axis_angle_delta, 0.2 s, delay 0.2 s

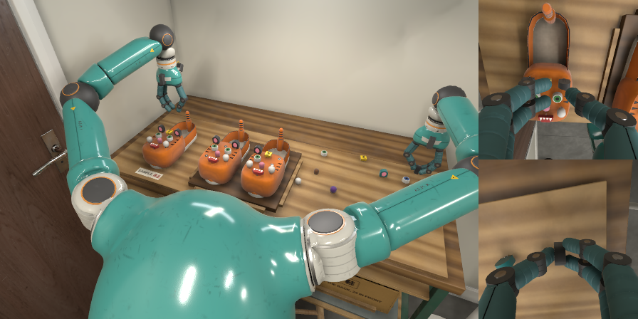R 546 -528 66, 0 0 -100, -30 -95 0, 6, tips 0 -10 144, 12 13 146, -12 12 146. L 566 283 187, 0 1 -100, -19 -98 0, 16, tips 0 17 146, 12 -16 147, -12 -16 146. Base. Camera -271 -163 678, 76 20 -62, 23 -97 -3

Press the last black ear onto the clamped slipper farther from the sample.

right position: -1.0 5.4 1.1; rotation: 0.00 0.01 1.00 34.6; gripper: 0.0; thumb: 0.0 2.0 -1.1; index: 0.0 -1.8 -0.8; middle: 0.0 -1.8 -0.8
left position: 0.0 0.0 0.0; gripper: 1.6; thumb: 0.0 0.0 0.0; index: 0.0 0.0 0.0; middle: 0.0 0.0 0.0
base: 0.0 0.0 0.0
